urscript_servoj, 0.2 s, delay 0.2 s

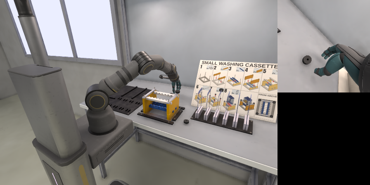R joints 43 56 42 73 -49 28 16, 645 -143 39, 0 0 -100, 100 -10 0, 45, tips 13 10 104, 18 68 105, 4 68 105. Torso joints 516. Base. Camera -356 -546 502, 74 55 -40, 56 -82 -8
servoj([0.7446, 0.9825, 0.7407, 1.2768, -0.8578, 0.4959, 0.2861])
rq_move(113)
set_thumb([0.013, 0.010, 0.104])
set_index([0.018, 0.068, 0.105])
set_middle([0.004, 0.068, 0.105])
set_torso([0.516])
set_base([0.000, 0.000, 0.0000])

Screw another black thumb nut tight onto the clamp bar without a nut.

servoj([0.6711, 0.9061, 0.6809, 1.3693, -0.8800, 0.4541, 0.4184])
set_thumb([0.012, 0.011, 0.104])
